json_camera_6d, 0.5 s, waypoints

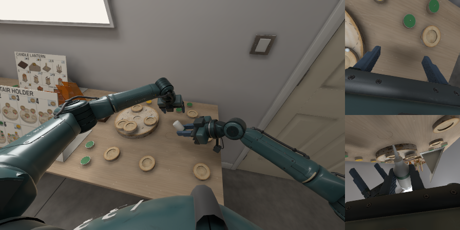R 40 64 547, -78 10 61, -44 60 -66, 28. L 8 -22 695, 20 41 89, 98 -3 -20, 92. Base. Head 12 42. Camera 540, 0 -74 -67
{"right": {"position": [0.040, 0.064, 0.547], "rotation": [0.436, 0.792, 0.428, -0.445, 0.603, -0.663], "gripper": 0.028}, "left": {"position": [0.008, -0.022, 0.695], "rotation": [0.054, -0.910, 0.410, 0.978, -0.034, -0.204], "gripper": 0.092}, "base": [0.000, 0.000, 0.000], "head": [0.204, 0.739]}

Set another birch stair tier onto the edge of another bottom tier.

{"right": {"position": [0.040, 0.064, 0.547], "rotation": [0.436, 0.792, 0.428, -0.445, 0.603, -0.662], "gripper": 0.000}, "left": {"position": [0.119, -0.039, 0.761], "rotation": [0.336, -0.938, 0.082, 0.894, 0.291, -0.340], "gripper": 0.092}, "base": [0.000, 0.000, 0.000], "head": [0.205, 0.738]}
